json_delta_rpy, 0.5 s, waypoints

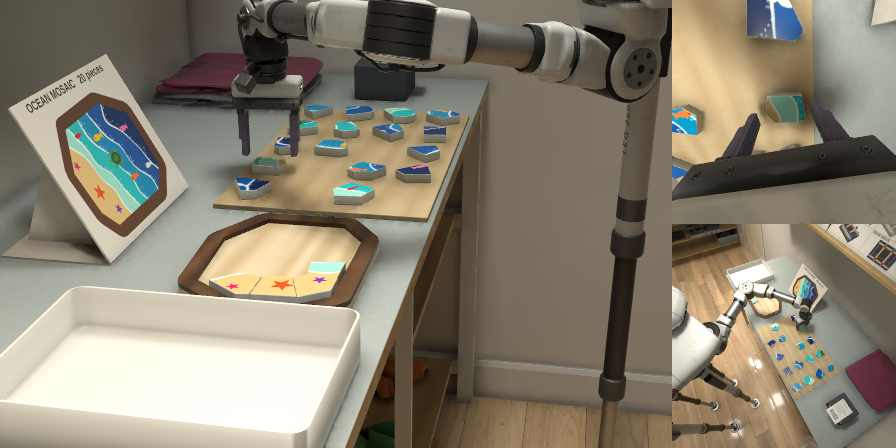R 727 -261 50, 0 0 -100, 95 -31 0, 71. Base. Camera 939 1526 626, -16 -91 -37, -98 18 -2

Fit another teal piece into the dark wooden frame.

{"arm": {"position": {"x": 0.3, "y": 0.1, "z": -16.6}, "rotation": {"roll": 0.1, "pitch": -0.1, "yaw": 0.3}}, "base": {"forward": 0.0, "left": 0.1, "turn_left": 0.0}}
